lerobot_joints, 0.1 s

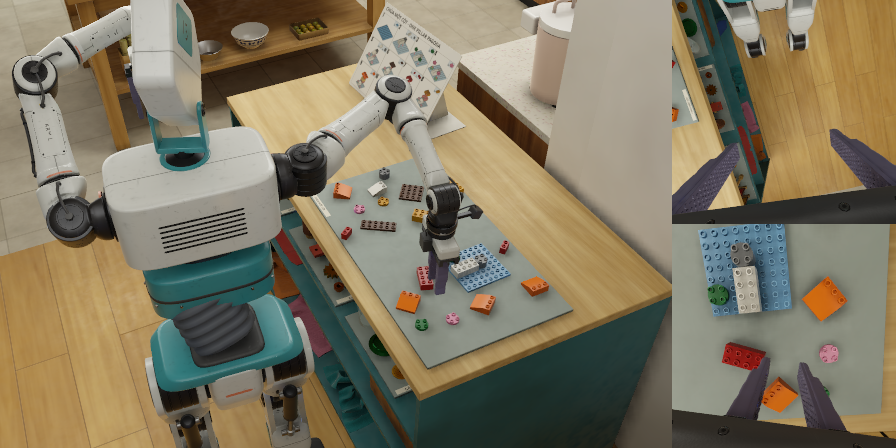R joints 99 54 100 128 97 73 -86, -71 -513 869, 0 0 -100, -99 11 0, 39. L joints 128 6 -100 71 -53 97 -116, 440 -6 1171, 0 0 -100, 0 100 0, 128. Torso joints 370. Base. Camera -1179 69 2165, 71 -22 -67, -32 -95 -3
{"right_j1.pos": 99.0, "right_j2.pos": 53.9, "right_j3.pos": 100.1, "right_j4.pos": 127.7, "right_j5.pos": 96.5, "right_j6.pos": 73.2, "right_j7.pos": -85.9, "right_grip.pos": 31, "left_j1.pos": 127.6, "left_j2.pos": 6.1, "left_j3.pos": -100.0, "left_j4.pos": 71.5, "left_j5.pos": -52.8, "left_j6.pos": 97.0, "left_j7.pos": -115.6, "left_grip.pos": 100, "t1.pos": 369.9, "forward.pos": 0.0, "left.pos": 0.0, "turn_left.pos": 0.0}

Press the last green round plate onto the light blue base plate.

{"right_j1.pos": 98.9, "right_j2.pos": 61.4, "right_j3.pos": 100.2, "right_j4.pos": 129.9, "right_j5.pos": 98.5, "right_j6.pos": 73.7, "right_j7.pos": -91.6, "right_grip.pos": 31, "left_j1.pos": 127.7, "left_j2.pos": 6.1, "left_j3.pos": -100.0, "left_j4.pos": 71.5, "left_j5.pos": -52.8, "left_j6.pos": 97.0, "left_j7.pos": -115.6, "left_grip.pos": 100, "t1.pos": 369.9, "forward.pos": 0.1, "left.pos": 0.0, "turn_left.pos": 0.0}
